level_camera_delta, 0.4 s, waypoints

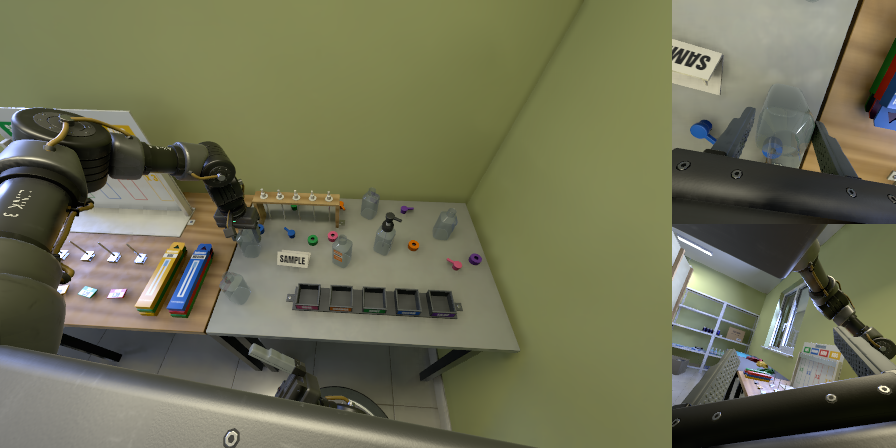R -154 459 53, -82 -50 27, 52 -47 71, 110. L -283 645 475, 0 100 0, -100 0 7, 65. Base. Head 9 51. Camera 723, 0 77 64, 100 0 0

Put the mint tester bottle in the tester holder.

R500500500 L500502500500500500486
